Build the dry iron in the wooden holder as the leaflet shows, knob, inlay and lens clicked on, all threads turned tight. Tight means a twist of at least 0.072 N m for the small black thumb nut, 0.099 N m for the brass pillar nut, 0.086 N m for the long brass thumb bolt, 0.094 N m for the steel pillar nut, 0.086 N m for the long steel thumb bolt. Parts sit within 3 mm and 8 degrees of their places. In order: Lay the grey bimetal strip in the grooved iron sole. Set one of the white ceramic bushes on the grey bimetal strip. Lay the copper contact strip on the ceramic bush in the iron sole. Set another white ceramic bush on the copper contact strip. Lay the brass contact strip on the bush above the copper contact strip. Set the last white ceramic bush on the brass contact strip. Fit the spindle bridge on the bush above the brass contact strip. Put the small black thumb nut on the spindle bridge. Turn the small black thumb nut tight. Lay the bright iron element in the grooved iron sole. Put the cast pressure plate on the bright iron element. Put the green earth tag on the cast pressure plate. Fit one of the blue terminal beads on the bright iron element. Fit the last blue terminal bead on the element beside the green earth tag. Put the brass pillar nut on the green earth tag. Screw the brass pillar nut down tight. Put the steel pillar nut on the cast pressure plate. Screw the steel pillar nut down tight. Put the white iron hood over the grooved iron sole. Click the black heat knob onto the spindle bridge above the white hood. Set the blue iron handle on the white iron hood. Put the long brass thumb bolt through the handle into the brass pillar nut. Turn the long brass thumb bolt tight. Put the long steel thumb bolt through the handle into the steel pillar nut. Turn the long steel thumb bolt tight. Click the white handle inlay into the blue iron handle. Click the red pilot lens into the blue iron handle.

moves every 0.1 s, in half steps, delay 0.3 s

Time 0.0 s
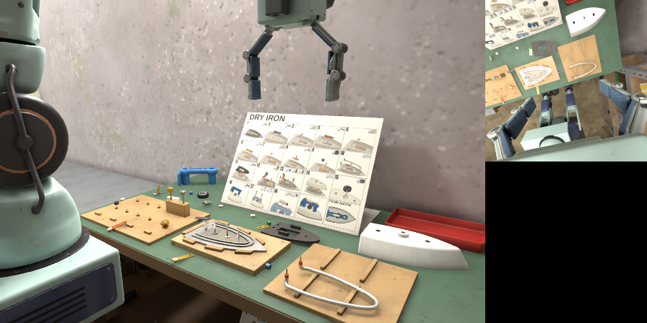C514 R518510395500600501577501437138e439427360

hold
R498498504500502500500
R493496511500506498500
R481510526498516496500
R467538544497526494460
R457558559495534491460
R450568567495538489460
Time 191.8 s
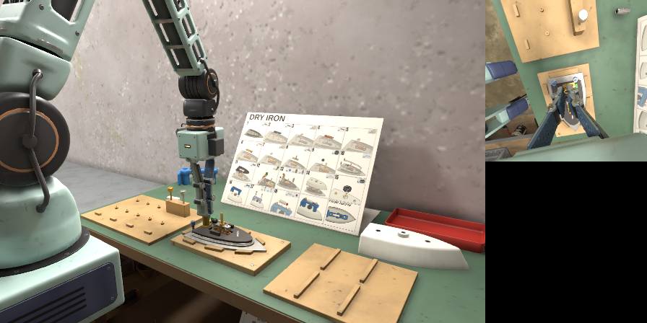C514 R474572437500600500555500583007e450436385

R500500500500616500500
R500500500500614500500
R500500500500616500500
R500500500500616500500
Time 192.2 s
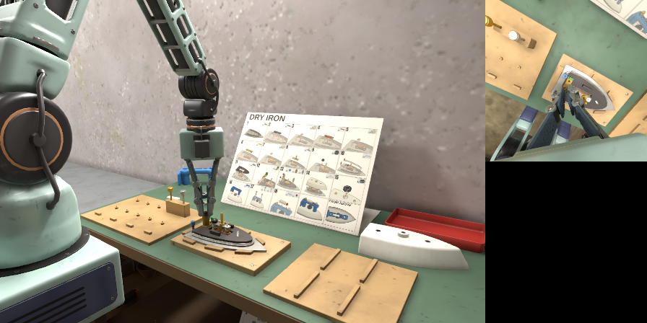C514 R474572437500600500600500499007e446435387

R498500500500616500500
R498500500500616500500
R498500500500614500500e472506517
R498500500500614500500
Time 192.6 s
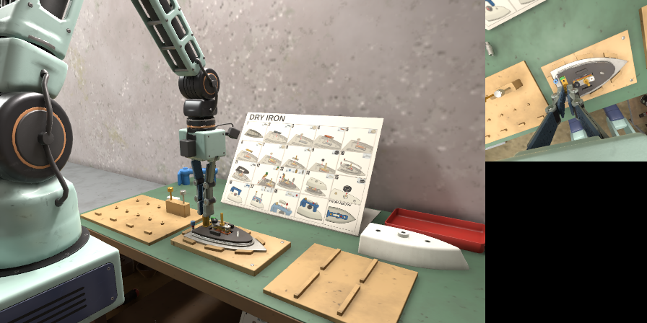C514 R475572437500600500563500422007e441436390

R498500500500614500500
R498500500500616500500
R498500500500616500500
R498500502500616500500
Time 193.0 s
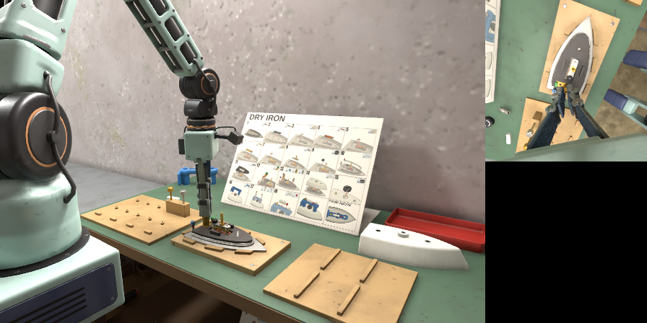C514 R475572437500600500480500402007e436437393

R498500502500616500500
R500500502500606500500
R500500502500596500500
R500500502500568500500
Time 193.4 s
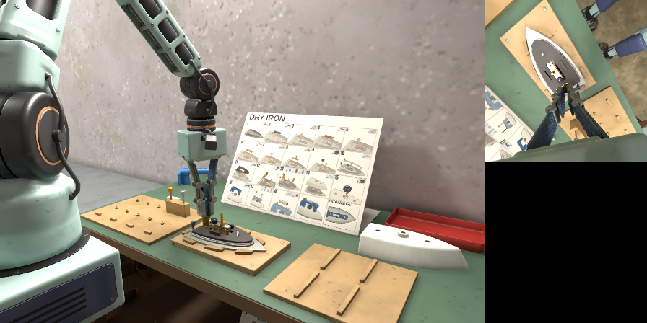C514 R475572437499600500412500453007e430438397

R500500502500532500500e485506510
hold
hold
R500500502500498500510
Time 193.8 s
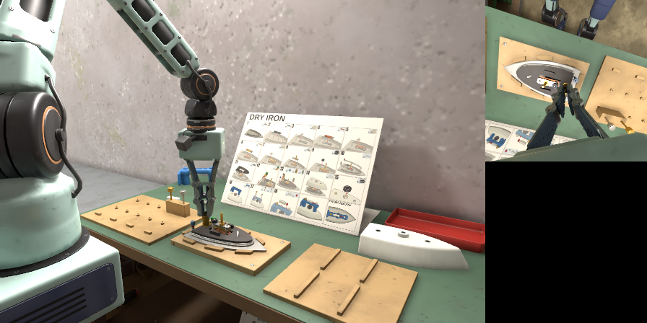C514 R475572437499600501401499513007e424440400

R500500502500498500507
hold
hold
R500500498500494500500
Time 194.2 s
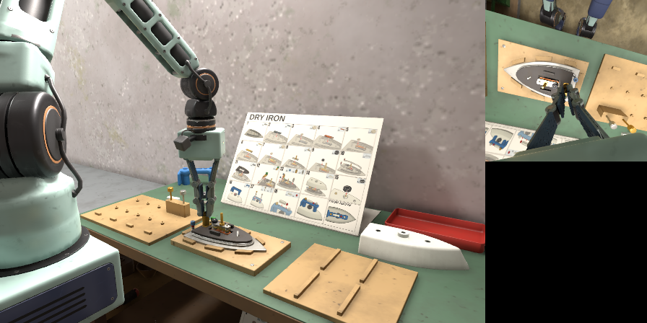C514 R475572437499600501401499514008e423441401

R500500498500466500500
R500500500500434500500
R502500500500412500500
R502500500500400500500
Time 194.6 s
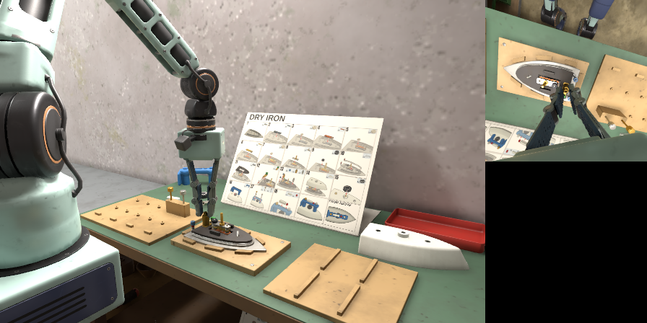C514 R474572437499600501400499508015e424441401

R500500500500394500500
R500500500500392500500
R500500500500392500500
R500500500500394500500
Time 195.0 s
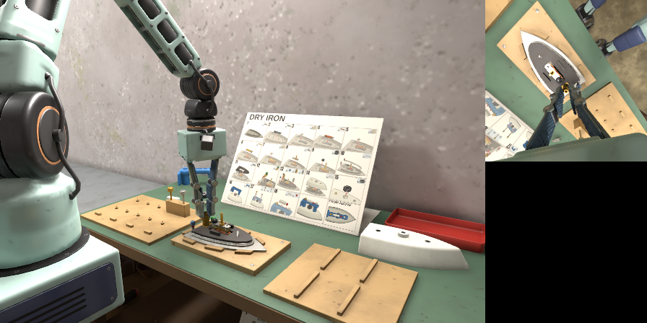C514 R475573437499600500418500443015e429439398

R500500500500394500500
R500500500500392500500
R500500500500396500500
R500500500500394502500
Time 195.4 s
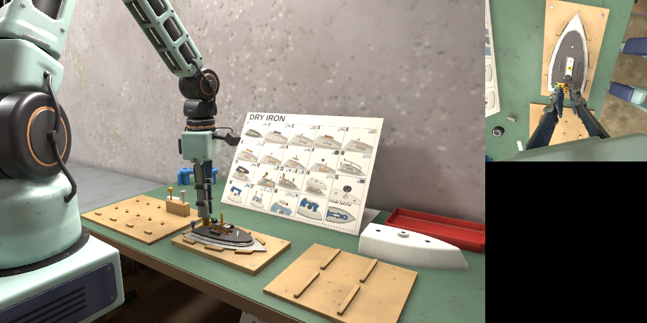C514 R474573437500600500475500403015e435437394

R500500500500394502500
R500500500500392500500
R498500498500394500500
R500500500500394500500
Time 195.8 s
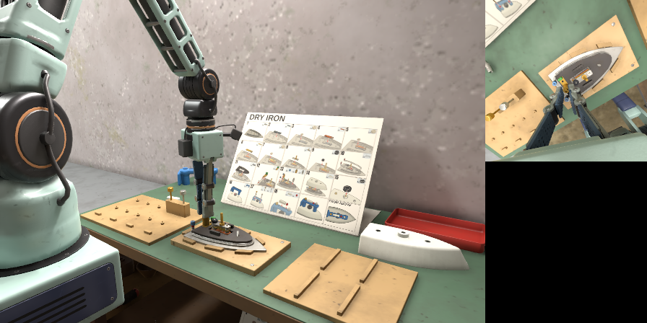C514 R474573437500600500562500422015e440436391

R502500500500394500500
R500500500500394500500e513500491
R500500500500394500500
R500500500500396500500
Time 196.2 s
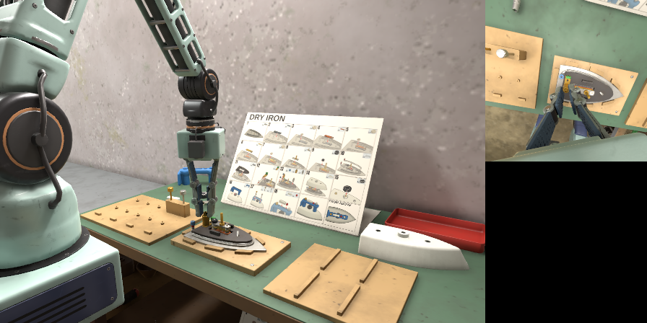C514 R474573437500600500600500493015e445436388

R500500500500406500500
R500500500500422500485
R500500500500454500500
hold
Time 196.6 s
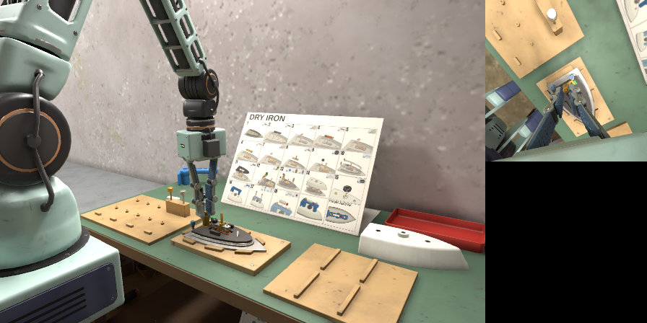C514 R474573437500600500575500566015e448436386

R500500500500498500500
hold
hold
R500500500500506500500
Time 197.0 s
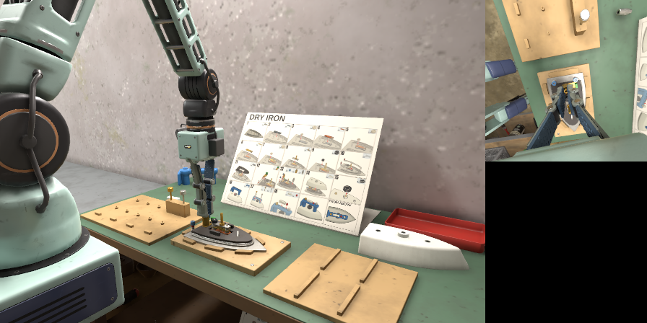C514 R474573437500600500554500584008e451436385

R500500500500536500500
R500500500500568500500
R500500500500592500500
R500500500500608500500
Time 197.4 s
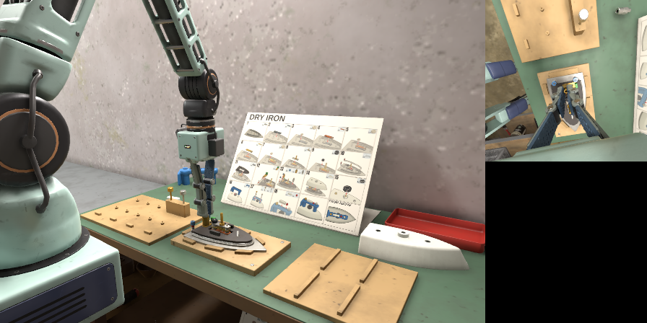C514 R474573437500600500558500582007e451436385

R500500500500612500500
R500500500500612500500
R500500500500614500500
R500500500500614500500
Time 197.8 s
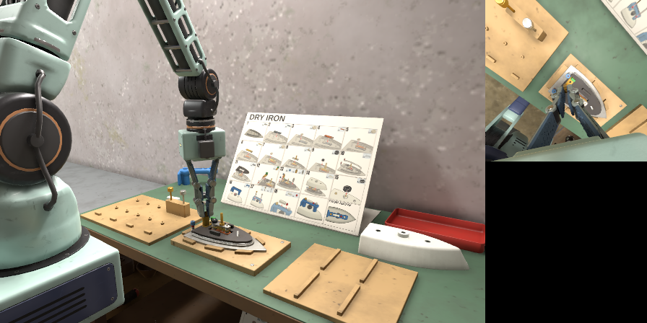C514 R474573437500600500597500522007e447436387

R500500500500614500500
R500500500500610500500
R500500500500600500500
R500500500500582500514
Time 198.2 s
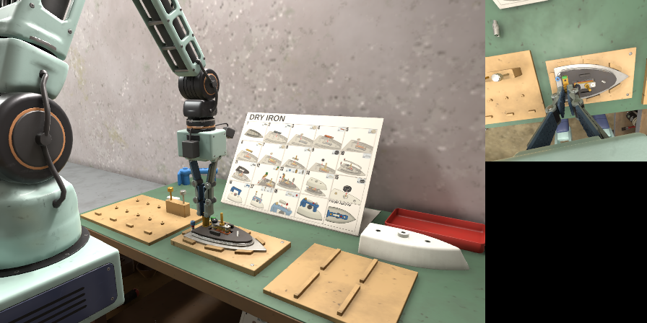C514 R474573437500600500580500440007e443436389

R500500500500548500500
R500500500500516500500
hold
R500500500500500500500
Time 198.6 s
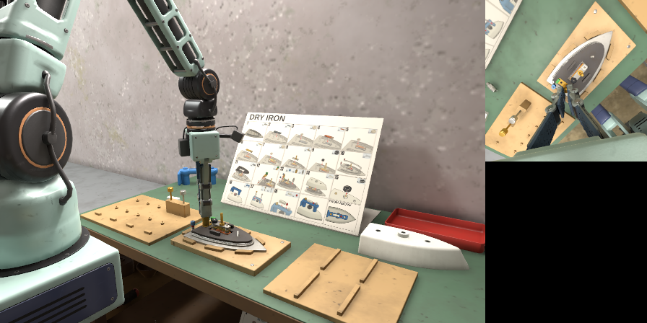C514 R474573437500600500525500403011e439436392

R498500500
R496500500
R494504497
R494510497
R496510500
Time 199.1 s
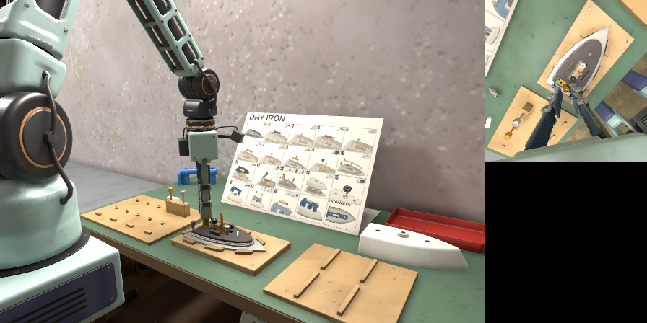C514 R474573437499600500521500402022e438436392

R500506500500500500478
R500502500
hold
hold
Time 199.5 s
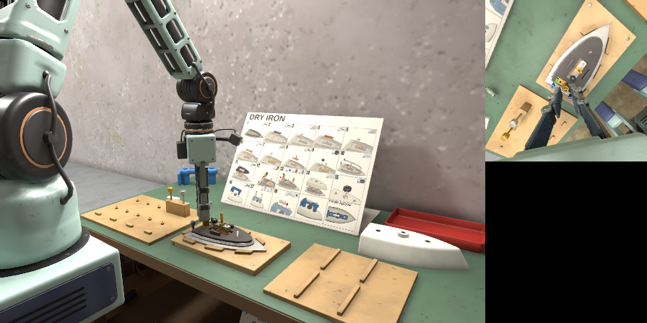C514 R473574436500600500522500402022e438437393

hold
hold
R500500500500506500500
R500500502500532500500e487502511
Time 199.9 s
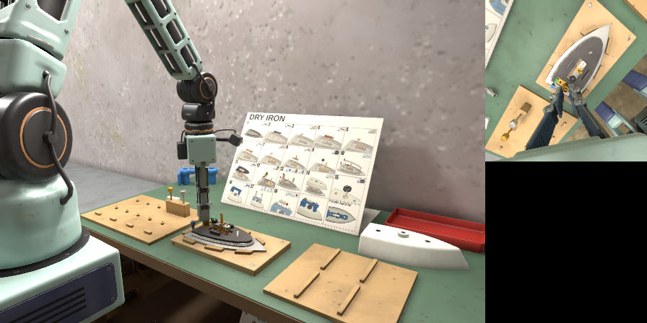C514 R473574436500600500522500402014e438437393

R500500502500562500500
R500500504500584500500
R500500504500596500500
R502500504500600500500
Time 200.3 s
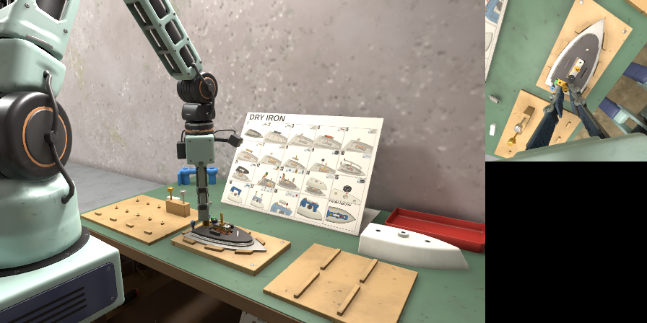C514 R473574437499600500505500400014e437437394

R504500504500602500500
R504500502500604500500
R504500502500602500500
R504500502500592498500
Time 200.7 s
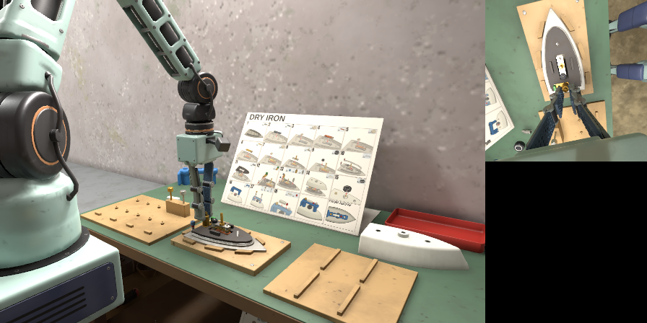C514 R473574438499600500437500422015e432438397

R502500500500576498500
R502500500500544500500
R500500500500516500500
R500500500500504500500
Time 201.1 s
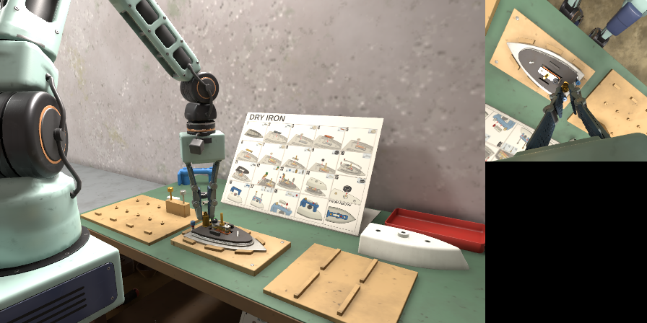C514 R474574438500600501402500482015e427440401

hold
R500500500500500500510
R500500500500500500508
hold
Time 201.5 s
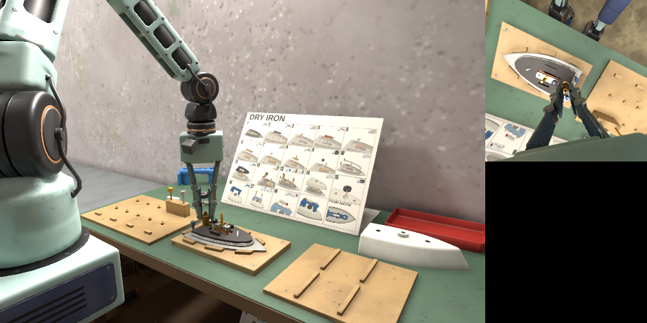C514 R474574438500600501400500495014e425441402

hold
R500496500
R500478502498496500500
R499462510498486500500
